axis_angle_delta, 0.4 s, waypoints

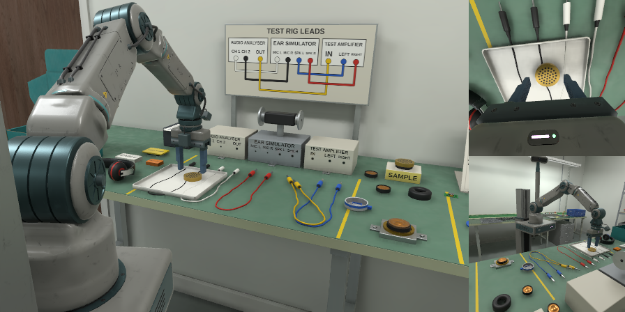R 694 -62 41, 0 -1 -100, -34 -94 1, 69. Camera -397 -279 430, 95 8 -30, 8 -100 1

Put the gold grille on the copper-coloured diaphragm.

position: 0.1 -0.2 -2.1
